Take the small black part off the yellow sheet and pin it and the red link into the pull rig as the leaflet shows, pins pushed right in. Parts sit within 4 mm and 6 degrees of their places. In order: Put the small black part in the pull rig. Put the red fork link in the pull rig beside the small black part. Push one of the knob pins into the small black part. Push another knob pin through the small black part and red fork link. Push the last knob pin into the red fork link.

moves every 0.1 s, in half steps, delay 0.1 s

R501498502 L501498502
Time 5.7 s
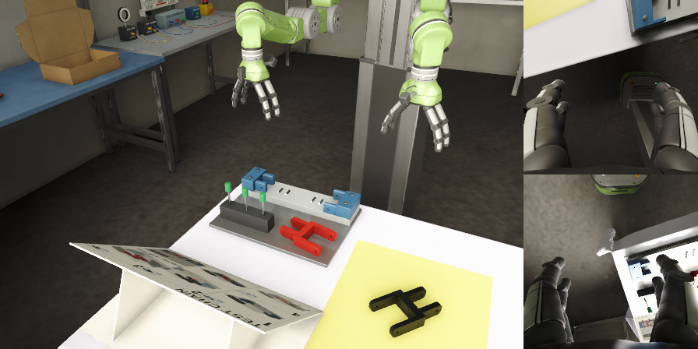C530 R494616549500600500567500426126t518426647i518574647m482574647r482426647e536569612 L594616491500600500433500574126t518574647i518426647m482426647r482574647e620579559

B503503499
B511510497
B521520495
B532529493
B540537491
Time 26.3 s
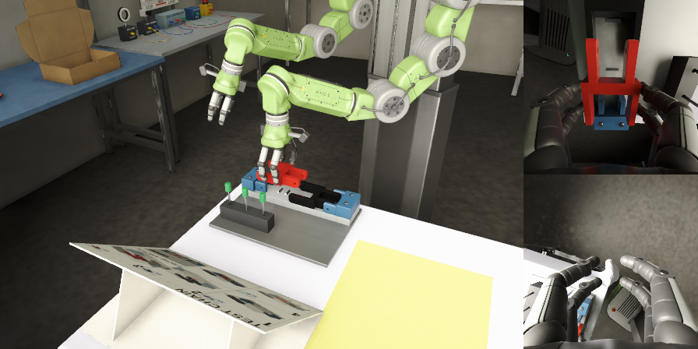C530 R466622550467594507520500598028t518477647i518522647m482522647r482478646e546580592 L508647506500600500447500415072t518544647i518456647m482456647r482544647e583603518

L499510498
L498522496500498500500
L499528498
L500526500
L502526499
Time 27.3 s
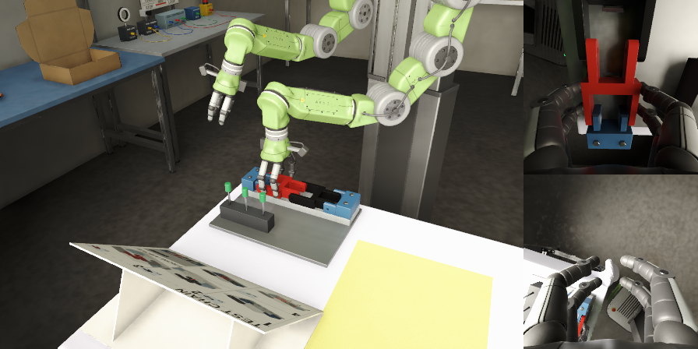C530 R466622550467594507520500598028t518477647i518522647m482522647r482478646e546580592 L508658506500600500448500414072t518544647i518456647m482456647r482544647e583605518

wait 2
Lt500492499i500512499m500512499r500487499
Lt500499500i500500501m500500501r500500501
Lt500501500i500499500m500499500r500501500
Lt500502500i500499500m500499500r500501500
Lt500502500i500499500m500499500r500502500
Lt500503500i500498500m500498500r500502500
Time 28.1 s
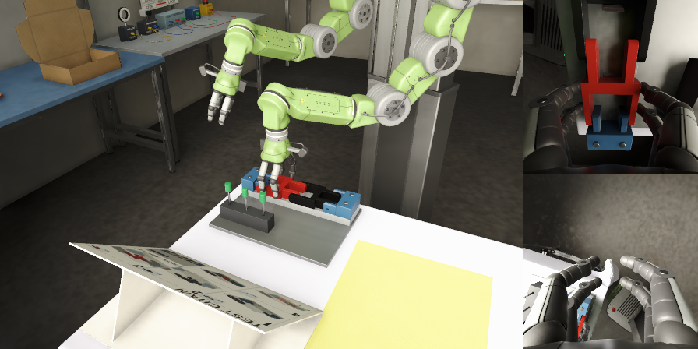C530 R466622550467594507520500598028t518477647i518522647m482522647r482478646e546580592 L508658506500600500448500414077t518547647i518453647m482453647r482546647e584605518

Lt500508500i500492500m500492500r500508500
Lt500507500
hold
Li500498499m500498499
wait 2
L502488499
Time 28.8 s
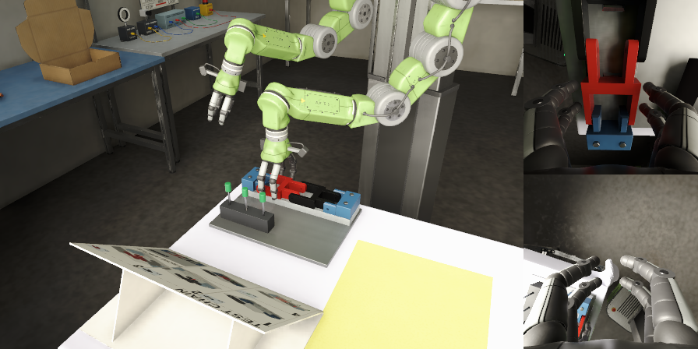C530 R466622550467594507520500598028t518477647i518522647m482522647r482478646e546580592 L508658506500600500448500414092t518554647i518446647m482446646r482554647e584605518

L502466499
L508442494
L522426481
L534418464
L547418449
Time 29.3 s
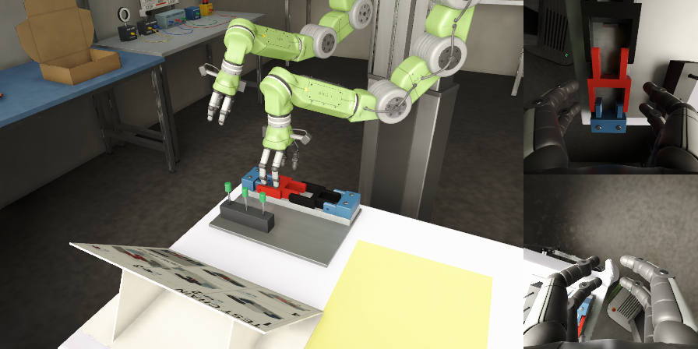C530 R465622550467594507520500598028t518477647i518522647m482522647r482478646e546580592 L511643502499600500448499414092t518554647i518446646m482446646r482554647e585602516

R509498491499498503500 L557430438
R519500475499496507500e506520499 L568448428
R532500456499492512500e511536499 L574468423
R543502437498488514500e514546498 L576482418
R554504423497484517500e516544497 L578492417
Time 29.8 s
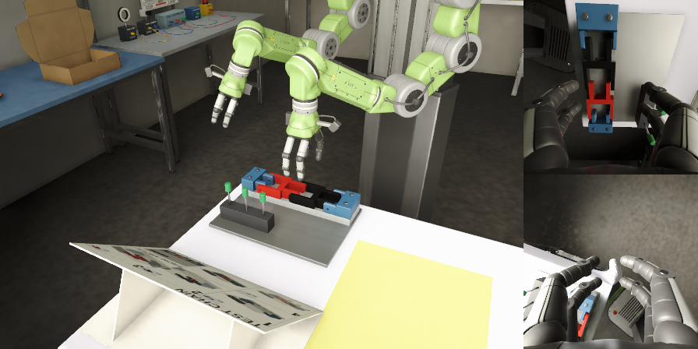C530 R470622544461592504516502599028t518477647i518522647m482522647r482478646e548583592 L526631486499600500448499414092t518554647i518446646m482446646r482554647e592598513

R557504415496482520500 L580494416
R560504412495482522500 L580494416
R560504412495482522500 L578494417
R563504413495482522500 L576494418
R561504414496484524500 L576494418
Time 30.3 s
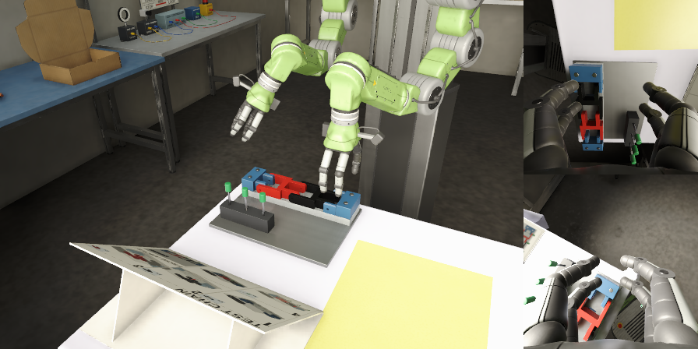C530 R486623518443582494498506600028t518477647i518522647m482522647r482478646e552592590 L547630462499600500448500414092t518554647i518446646m482446646r482554647e602595509

R561504414496484524500 L577492419
R561506414498482523500 L577492419
R561504414499482525500 L576492418
R561504414499482527500 L576494418
R560506412498482528500 L574492423
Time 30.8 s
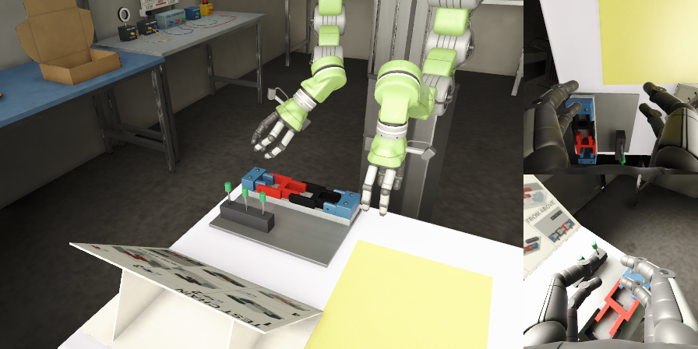C530 R499624497429569485484505599028t518477647i518522647m482522647r482478646e553594584 L565628442499600501448500414092t518554647i518446646m482446646r482554647e604594503

R556508414497482526500 L569492430
R543516422498484523500 L558494439
R517528434499486521500 L544494453
R493536452500490513500 L531494468
R475536474499494507500 L521496479
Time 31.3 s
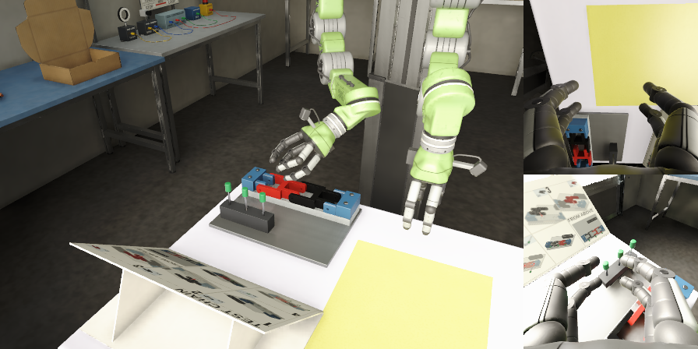C530 R509628476418552474470500596028t518477647i518522647m482522647r482478646e557596571 L580627425499600501448500414092t518554647i518446646m482446646r482554647e606592493

R470530492499496503500 L513496490
R476522500
R486512502
hold
hold
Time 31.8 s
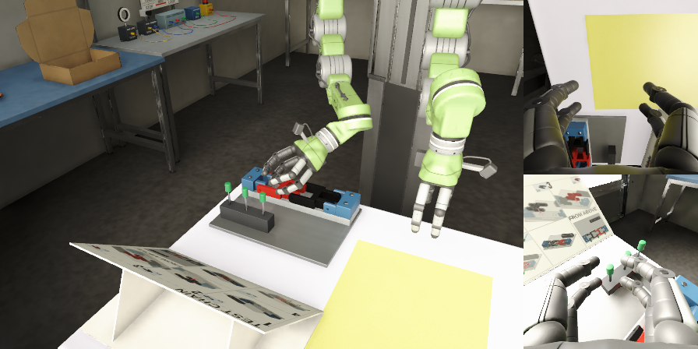C530 R504634473418550473468500595028t518477647i518522647m482522647r482478646e556597568 L582627423500600500448500414092t518554647i518446646m482446646r482554647e606592491

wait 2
Le503460516
L498498505
R499498503
L500498504
hold
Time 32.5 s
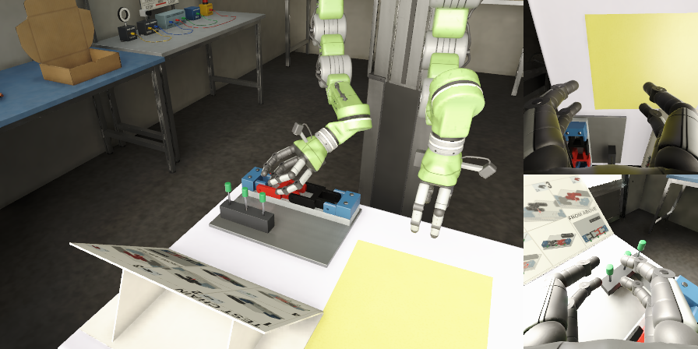C530 R503634473418550473468500595028t518477647i518522647m482522647r482478646e556597568 L582627423500600500448500414092t518554647i518446646m482446646r482554647e606592491

hold
R486506498
R472514493
R466518489
R468518489
R476514491
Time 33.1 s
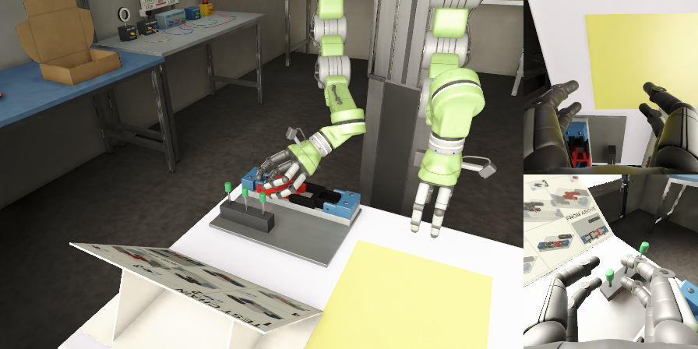C530 R499637472418550473468500595028t518477647i518522647m482522647r482478646e554597565 L582627423500600500448500414092t518554647i518446646m482446646r482554647e606592491

R485508496
R494502501
hold
hold
hold
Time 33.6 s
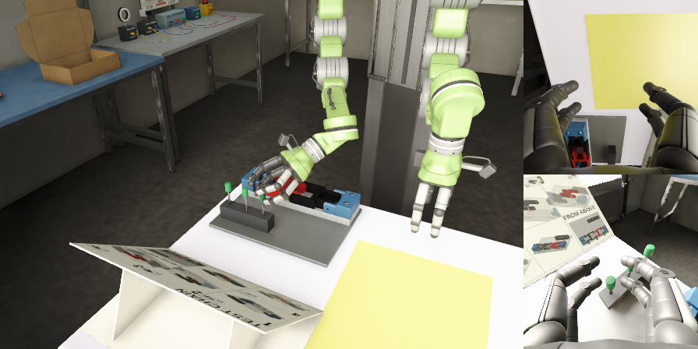C530 R495639470418550473468500595028t518477647i518522647m482522647r482478646e553597564 L582627423500600500448500414092t518554647i518446646m482446646r482554647e606592491

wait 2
Rm500487498r500512498
Rm500483494r500517494
Rm500483494r500517494
Rm500483492r500517492
hold
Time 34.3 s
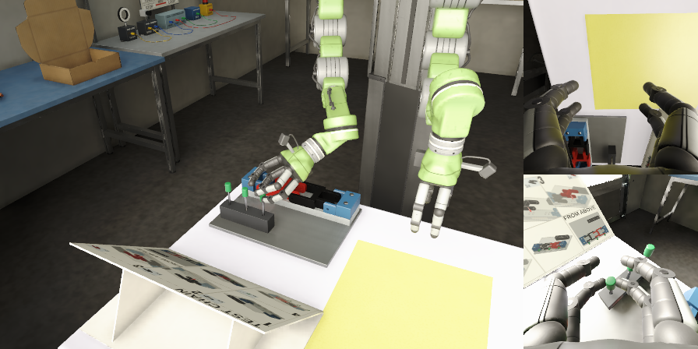C530 R495639470418550473468500595028t518477647i518522647m482513645r482486644e553597564 L582627423500600500448500414092t518554647i518446646m482446646r482554647e606592491

hold
hold
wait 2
R499478503
R501456502
R501436502
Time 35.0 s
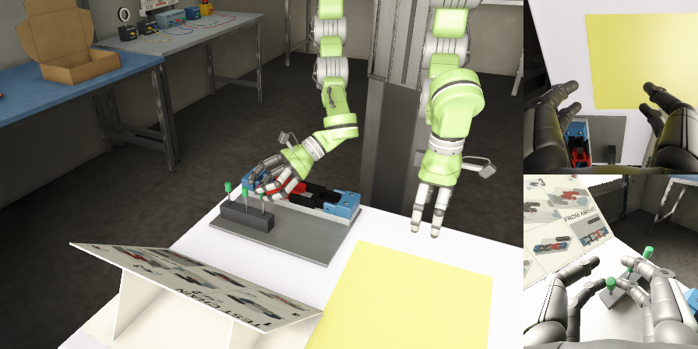C530 R495636470418550472468500595028t518477647i518522647m482513645r482487644e553597564 L582627423500600500448500414092t518554647i518446646m482446646r482554647e606592491

R503430505497502499500
R511422515490508494500
R525426526480516485500
R550454545459530471500
R569486562444544456500
